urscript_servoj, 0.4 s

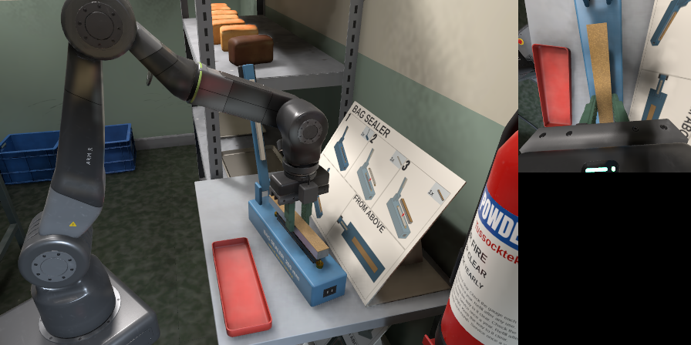R joints 31 28 85 0 67 -97, 432 -299 109, 0 0 -100, 91 -41 0, 25. Torso joints 337. Camera -104 -678 609, 64 58 -50, 67 -75 -1
servoj([0.5387, 0.4945, 1.4782, -0.0003, 1.1712, -1.6873])
rq_move(197)
set_torso([0.337])

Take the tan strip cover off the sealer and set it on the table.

servoj([0.4395, 0.3409, 1.6119, 0.0000, 1.1866, -1.5565])
rq_move(226)
